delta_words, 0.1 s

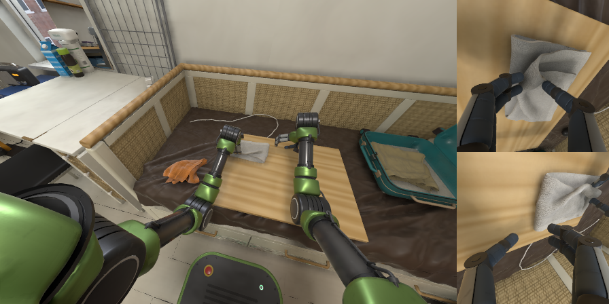R 295 599 589, -39 84 38, -89 -45 7, 47, tips 0 -33 145, 12 32 147, -12 32 146. L 59 645 610, 19 97 18, 9 -20 98, 30, tips 0 24 145, 12 -23 147, -12 -24 146. Base. Head 14 48. Camera 719, 0 74 67, 100 0 0

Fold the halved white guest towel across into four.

R right 0 open 1t500500500i500500500m500500500 L close 8t500497500i500505500m500504500 B500500500 E499500
